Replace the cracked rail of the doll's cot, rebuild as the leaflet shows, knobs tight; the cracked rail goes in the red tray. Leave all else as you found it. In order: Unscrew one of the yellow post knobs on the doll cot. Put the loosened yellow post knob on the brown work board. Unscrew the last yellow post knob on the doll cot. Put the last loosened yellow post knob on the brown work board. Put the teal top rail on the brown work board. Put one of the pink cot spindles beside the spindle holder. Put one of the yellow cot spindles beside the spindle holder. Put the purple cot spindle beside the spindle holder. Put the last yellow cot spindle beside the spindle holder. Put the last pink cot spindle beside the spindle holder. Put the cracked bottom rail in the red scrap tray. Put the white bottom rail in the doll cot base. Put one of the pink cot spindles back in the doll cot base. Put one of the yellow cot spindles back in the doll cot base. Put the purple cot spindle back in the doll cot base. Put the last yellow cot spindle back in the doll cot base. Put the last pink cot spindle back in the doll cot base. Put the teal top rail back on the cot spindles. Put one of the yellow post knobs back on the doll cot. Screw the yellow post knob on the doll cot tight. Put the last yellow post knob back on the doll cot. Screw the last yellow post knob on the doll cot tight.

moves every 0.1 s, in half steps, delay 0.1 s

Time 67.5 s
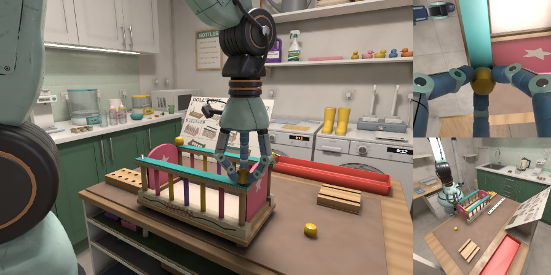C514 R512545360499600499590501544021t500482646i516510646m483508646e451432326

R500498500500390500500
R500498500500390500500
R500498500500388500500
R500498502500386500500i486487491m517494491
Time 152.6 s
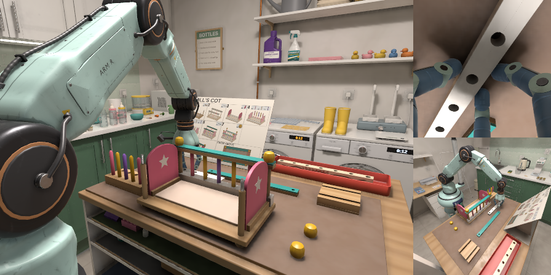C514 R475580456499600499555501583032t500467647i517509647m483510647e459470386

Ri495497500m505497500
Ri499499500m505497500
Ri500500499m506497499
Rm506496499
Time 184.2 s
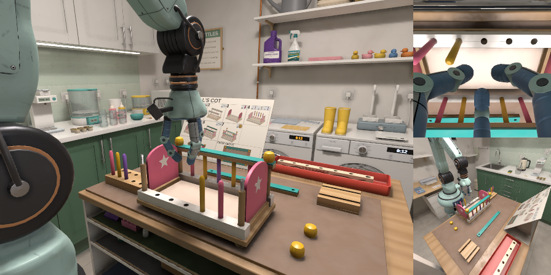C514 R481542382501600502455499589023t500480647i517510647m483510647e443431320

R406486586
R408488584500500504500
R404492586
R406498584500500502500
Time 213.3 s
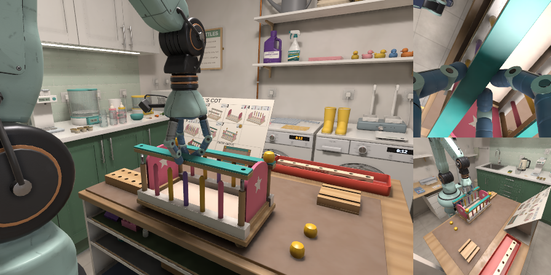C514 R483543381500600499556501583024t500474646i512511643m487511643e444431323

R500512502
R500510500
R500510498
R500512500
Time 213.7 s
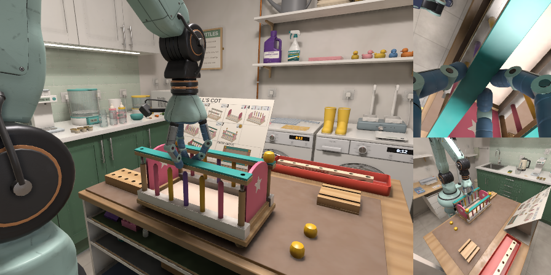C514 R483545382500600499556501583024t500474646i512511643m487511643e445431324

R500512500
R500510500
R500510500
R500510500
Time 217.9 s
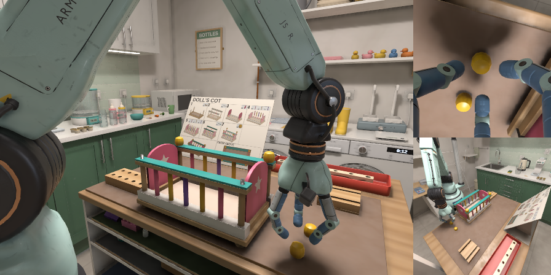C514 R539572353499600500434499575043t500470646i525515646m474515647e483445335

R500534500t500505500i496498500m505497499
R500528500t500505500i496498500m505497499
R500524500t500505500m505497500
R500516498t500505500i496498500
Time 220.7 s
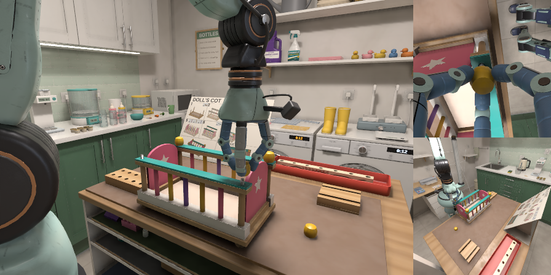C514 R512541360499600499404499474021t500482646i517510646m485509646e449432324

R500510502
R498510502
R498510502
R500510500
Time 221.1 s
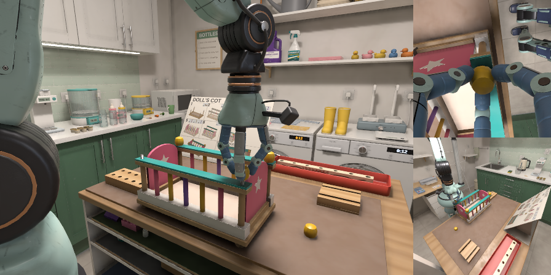C514 R511543361499600499404499474021t500482646i517510646m485509646e450432325

R500510500
R500508500m513490493
hold
hold
R500502500500546500500
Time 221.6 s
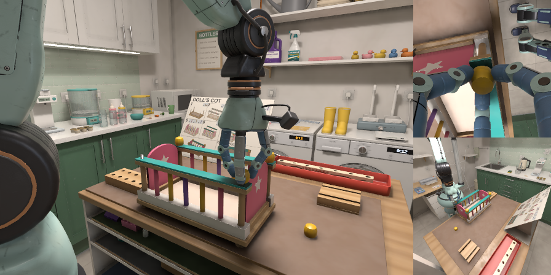C514 R511545361500600500404499474021t500481646i517510645m485509646e451432326

R500502500500592500500
R500502502500610500500
R500502500500614500500
R500500500500614500500
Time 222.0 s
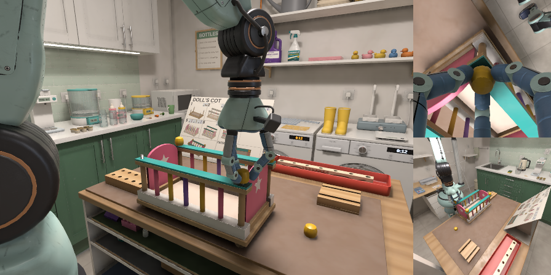C514 R512545361500600499403500526021t500481646i517509645m485509646e451432326

R498500500500614500500
R498502500500612500500
R498502500500614500500
R498500500500614500500i486494493
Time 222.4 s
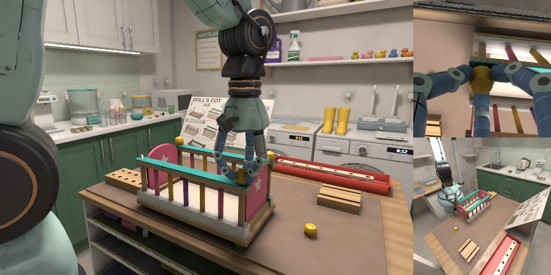C514 R512545361500600499455500589021t500481646i517509645m485508646e451432326

R498500502500612500500
R498500502500612500500
R498500502500612500500i488493494m513491492
R498500502502612500500
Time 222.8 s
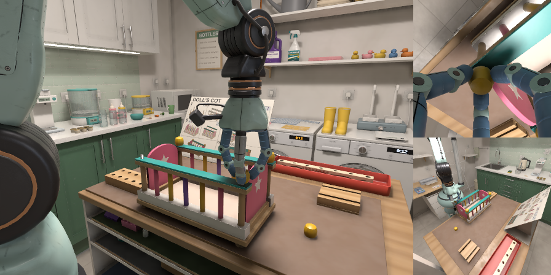C514 R512545361500600499537501593021t500481646i516510645m484508646e451432326

R498500502502614500500
R498500502500612500500
R498500502500610500500
R498500502502612500500t500513494i489491494m515491492
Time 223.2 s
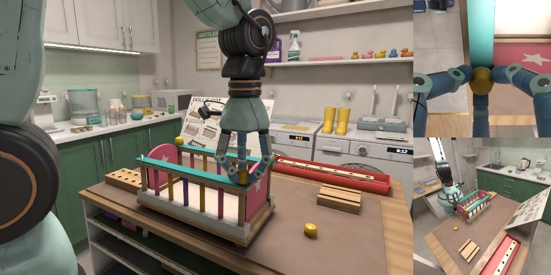C514 R512545361500600499594500535021t500481646i515510645m483508646e451432326

R498500504502612500500
R498500504500614500500
R498500504500612500500
R498500504502612500500
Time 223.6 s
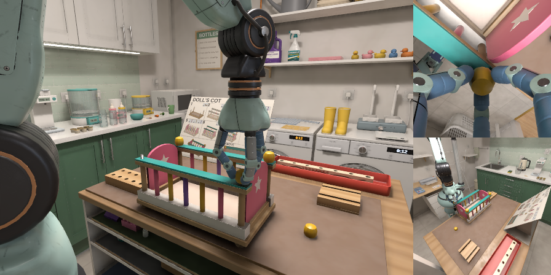C514 R512545360500600499588500453021t500482646i516510645m484509646e451432326

R500500504502612500500
R500500504500614500500
R500500504500612500500t500509496i491492495m511492494
R500500504500612500500t500503499i497497499m504497499
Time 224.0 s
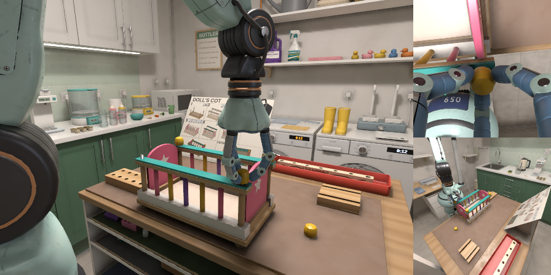C514 R512545360499600499524499403021t500482646i516510646m484509646e451432326

R500500502502604500500t500499500i500501500m499500500
R500500502500564498500t500497500i502502500m497501500
R500500502500522498500t500495500i503502500m495501500
R500500502500504500500
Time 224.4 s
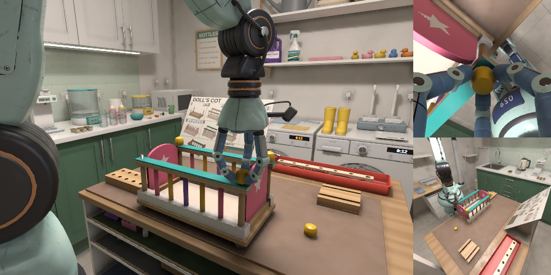C514 R511545361500600499457499410025t500480646i518512646m483511646e451432326

hold
Rt500499500m498501500
Rt500499500i501500500m498501500
R502498498t500498500
R502498496500492500500i501500500m499501500
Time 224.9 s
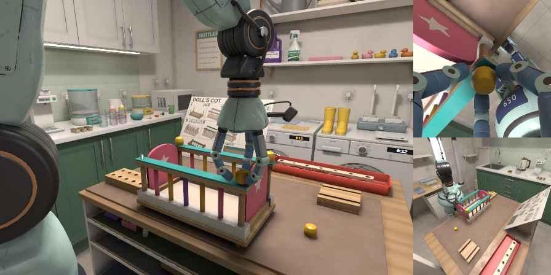C514 R511545361500600499455499411033t500476646i521513646m478512646e451432326

R500498496500456500500
R500500498500418500500i501500500
R500500500500398500500
R500500500500394500500
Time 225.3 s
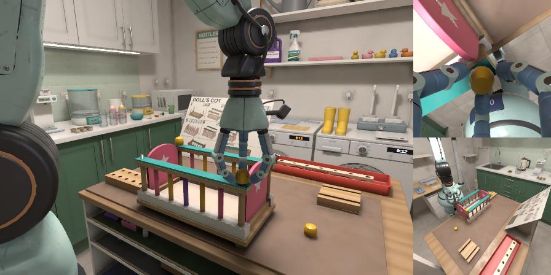C514 R512545360500600500495500400035t500474646i522513646m478513646e451432325

R500500500500396500500
R500500500500396500500
R500500500500394500500
R500500500498396500500
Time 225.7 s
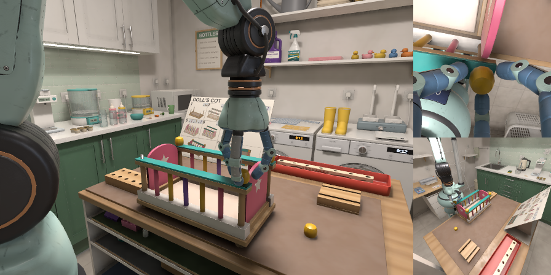C514 R512545360500600500567500426036t500474646i522513646m478513646e451432325

R500500500498394500500
R500500500500396502500
R500500500500396502500
R500500500500396500500
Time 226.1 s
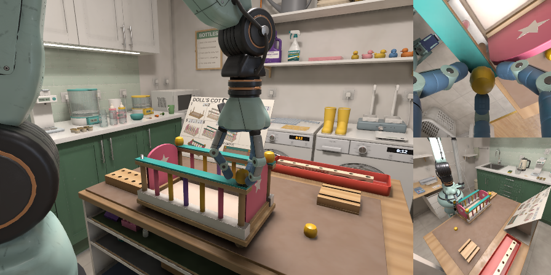C514 R512545360499600499600501496036t500474646i522513646m478513646e451432325

R500500500500396500500
R500500500500396500500
R500500500500394500500
R500500500498396500500
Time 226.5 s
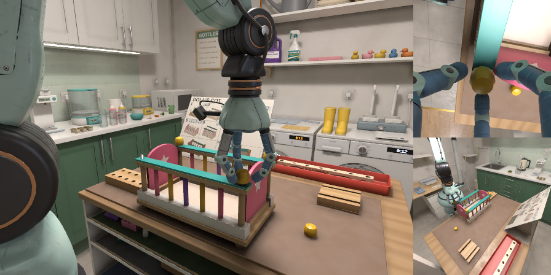C514 R512545360500600500573500568036t500474646i522513646m478513646e451432325

R500500500498396500500
R500500500500396500500
R500500500500396500500
R500500500500394500500
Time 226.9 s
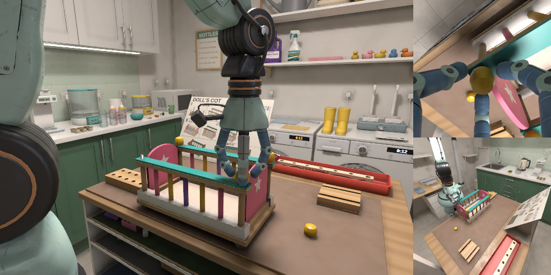C514 R512545360500600500504500600036t500474646i522513646m478513646e451432325

R500500500498394500500
R500500500498394500500
R500500500500396500500
R500500500500396500500t500504500i496498500m504498500
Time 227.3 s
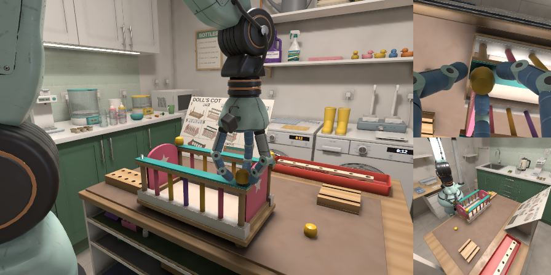C514 R512545360500600499432500573036t500474646i522513646m478513646e451432325

R500500500500396500500
R500500500500394500500t500504500m504498500
R500500500500394500500t500504500i496498500m504498500
R500500500498410500500t500504500i496498500m504498500
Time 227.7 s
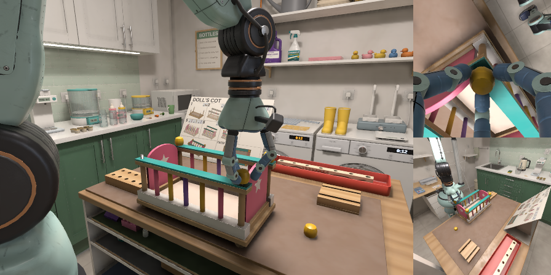C514 R512545360500600500400500504027t500479646i519511646m481511646e451432325

R500500500500484500500t500499500i496498500m504497500
R500500500500566500500t500502499i498498499m504498498
R500500498500604500500t500507497i492495495m510495495
R500500500500614500500t500513495i486492492m515492492
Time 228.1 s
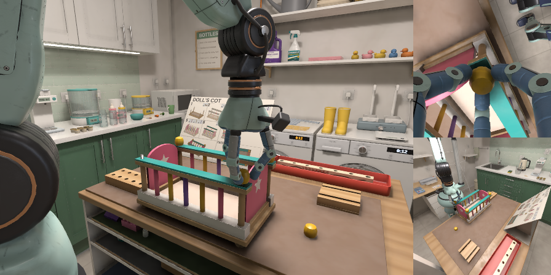C514 R512545360500600499401500510024t500480646i517509647m483510647e451432325

R500500500500612500500t500513495i484492492m516490491
R500498500500610500500i484493492m515489491
R500498500500612500500t500511495
R500498500500610500500
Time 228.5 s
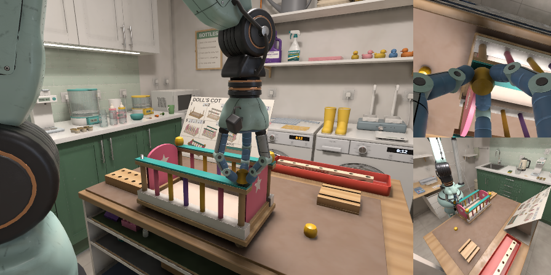C514 R512545360500600499441500581021t500482646i516508646m484511646e451432326

R500498500500612500500i484494492
R502498500500612500500
R502498500500612498500
R502498500500612498500
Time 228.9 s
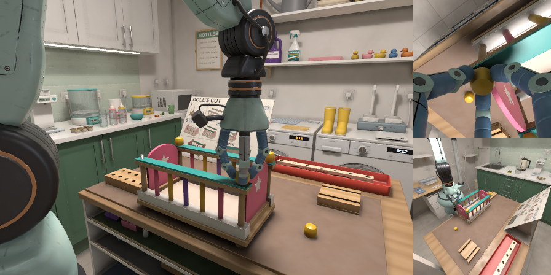C514 R512545360499600499520501598021t500482646i516509646m484510646e451432326

R502498500502612500500m514488491
R502498500502612500500
R502498498500612500500
R502498498500614500500
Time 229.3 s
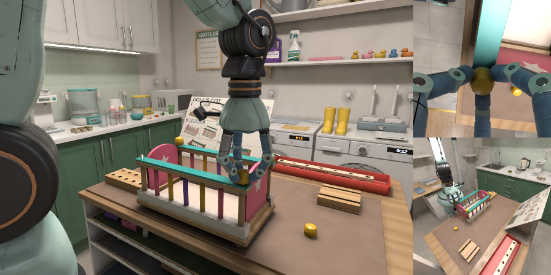C514 R512545360499600499586501551021t500482646i516509646m484510646e451432326

R502498498500614498500
R500498498500612498500i483495492m514488491
R500498498500610500500
R500498498500612500500
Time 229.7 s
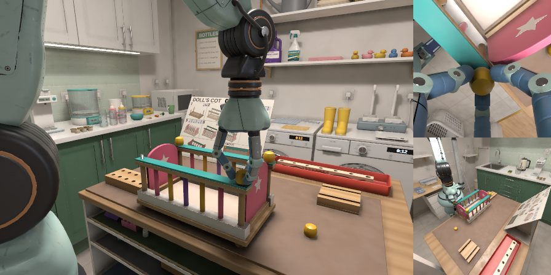C514 R512545361499600499595500469021t500481646i516509646m484510646e451432326

R500498498500610498500
R500498498500612498500
R498498498500614500500
R498498498500614500500
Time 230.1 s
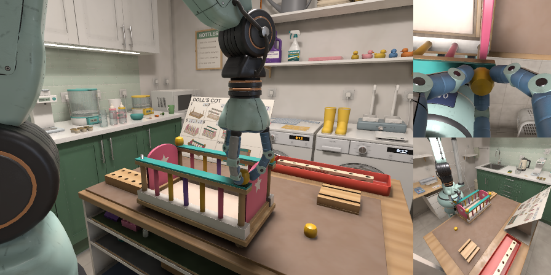C514 R512545361500600499541500409021t500481646i515509646m483509646e451432326

R498498498500612500500
R498498498500612500500t500509496i488496494m511491493
R498498500500614500500t500503499i496499498m504497498
R498498500500604500500t500499500i501501500m499501500
